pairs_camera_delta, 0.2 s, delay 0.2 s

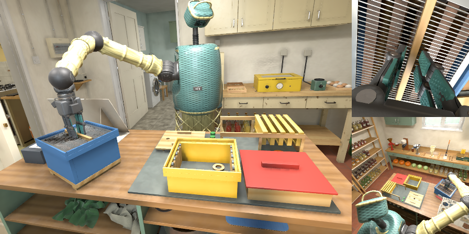R -427 64 835, 8 93 35, 57 -33 75, 26. Base. Camera 497, -7 -94 -34

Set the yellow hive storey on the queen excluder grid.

position x=+25 y=-49 z=-19 rotation rx=-0.3 ry=-1.1 rz=-0.2 | base forward=+0 left=+0 turn_left=+0.0
